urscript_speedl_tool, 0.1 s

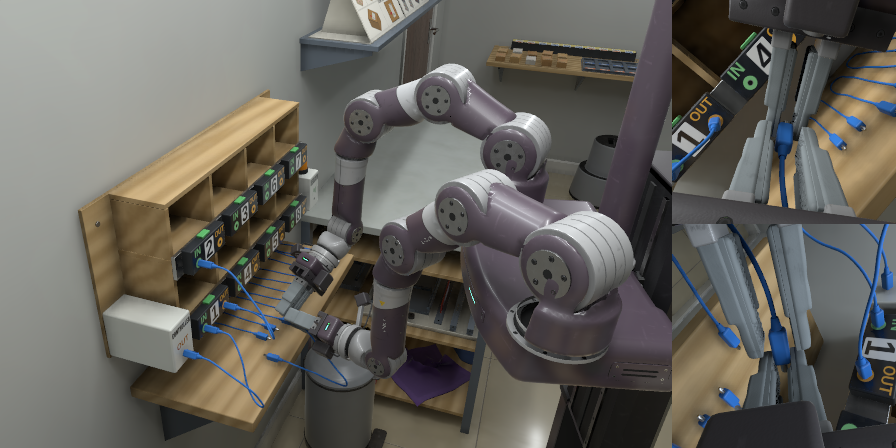R -84 787 1037, -56 58 -60, -41 -82 -41, 12. L -61 788 1012, -80 8 59, 39 82 42, 22. Base. Camera 902, 2 48 88, 100 -3 0

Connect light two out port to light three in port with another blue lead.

speedl(in_tool([0.000, 0.000, 0.000, 0.00, 0.00, 0.00]), a=5) # right
rq_move(255) # right
speedl(in_tool([0.002, -0.003, 0.006, 0.00, 0.00, 0.00]), a=5) # left
rq_move(196) # left
set_base([0.000, 0.000, 0.00])
